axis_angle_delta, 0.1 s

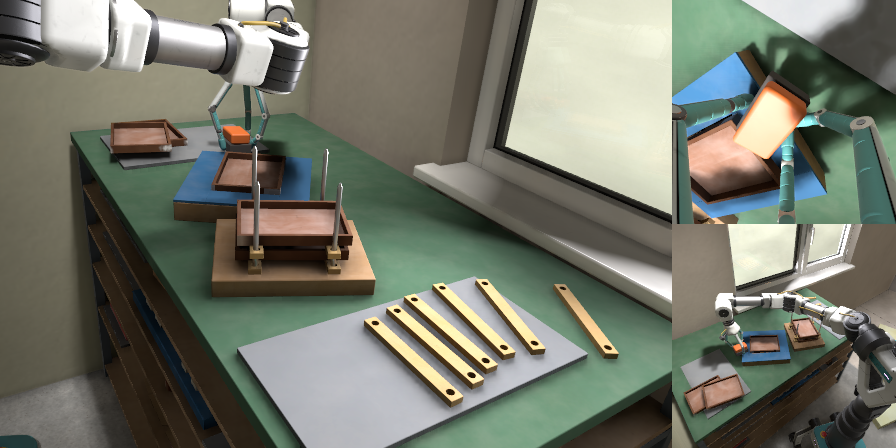R 536 -496 858, -17 1 -99, 37 -92 -8, 36, tips 0 -45 198, 5 12 195, -10 11 195. Base. Camera -731 -481 1290, 88 -17 -44, -15 -98 8

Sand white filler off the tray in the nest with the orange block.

position: -0.4 1.4 0.2; rotation: -0.52 0.17 0.84 0.3; gripper: 2.0; thumb: 0.0 4.0 -1.0; index: 0.1 -2.4 -0.5; middle: -0.1 -2.1 -0.4
base: 0.0 0.0 0.0
